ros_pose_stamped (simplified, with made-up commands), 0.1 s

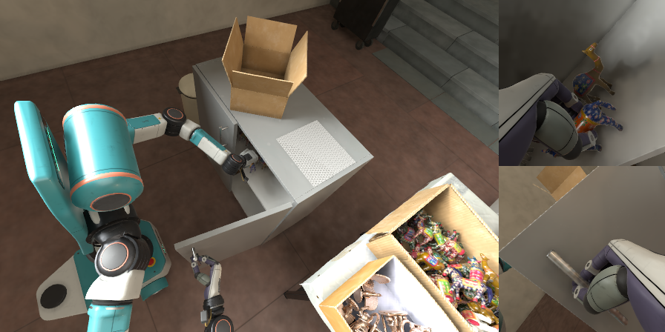R 273 -259 236, -37 92 -15, 93 38 0, 0, tips 16 45 120, 21 53 120, 5 47 122, -12 52 119, -27 63 107. L 711 45 51, 17 21 -96, -97 -12 -20, 19, tips 16 -27 122, 21 -60 122, 4 -61 122, -12 -60 120, -28 -59 108. Camera 303 -391 1059, 34 36 -87, 84 -53 11
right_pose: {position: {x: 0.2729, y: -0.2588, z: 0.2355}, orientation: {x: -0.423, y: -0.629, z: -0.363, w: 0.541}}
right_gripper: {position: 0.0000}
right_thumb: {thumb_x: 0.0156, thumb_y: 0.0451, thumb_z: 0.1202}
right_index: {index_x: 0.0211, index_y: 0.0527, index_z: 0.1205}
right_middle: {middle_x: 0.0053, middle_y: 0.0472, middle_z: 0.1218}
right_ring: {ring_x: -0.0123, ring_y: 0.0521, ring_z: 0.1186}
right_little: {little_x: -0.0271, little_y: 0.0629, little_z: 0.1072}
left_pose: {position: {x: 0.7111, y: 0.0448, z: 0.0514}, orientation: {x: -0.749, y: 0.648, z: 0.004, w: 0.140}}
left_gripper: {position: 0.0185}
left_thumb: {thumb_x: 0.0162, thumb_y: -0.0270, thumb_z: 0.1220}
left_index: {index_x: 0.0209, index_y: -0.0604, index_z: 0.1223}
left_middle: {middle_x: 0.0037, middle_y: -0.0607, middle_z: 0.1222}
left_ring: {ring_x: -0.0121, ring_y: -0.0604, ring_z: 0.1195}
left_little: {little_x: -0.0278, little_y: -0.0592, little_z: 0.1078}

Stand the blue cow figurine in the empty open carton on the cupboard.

right_pose: {position: {x: 0.2740, y: -0.2594, z: 0.2362}, orientation: {x: -0.424, y: -0.629, z: -0.362, w: 0.541}}
right_thumb: {thumb_x: 0.0219, thumb_y: 0.0805, thumb_z: 0.0954}
right_index: {index_x: 0.0195, index_y: 0.0334, index_z: 0.1114}
right_middle: {middle_x: 0.0047, middle_y: 0.0375, middle_z: 0.1157}
right_ring: {ring_x: -0.0120, ring_y: 0.0489, ring_z: 0.1169}
right_little: {little_x: -0.0270, little_y: 0.0630, little_z: 0.1072}
left_pose: {position: {x: 0.7104, y: 0.0250, z: 0.0618}, orientation: {x: -0.749, y: 0.648, z: 0.004, w: 0.140}}
left_gripper: {position: 0.0032}
left_thumb: {thumb_x: 0.0178, thumb_y: -0.0528, thumb_z: 0.1120}
left_index: {index_x: 0.0204, index_y: -0.0491, index_z: 0.1193}
left_middle: {middle_x: 0.0040, middle_y: -0.0551, middle_z: 0.1201}
left_ring: {ring_x: -0.0117, ring_y: -0.0571, ring_z: 0.1185}
left_little: {little_x: -0.0277, little_y: -0.0593, little_z: 0.1079}
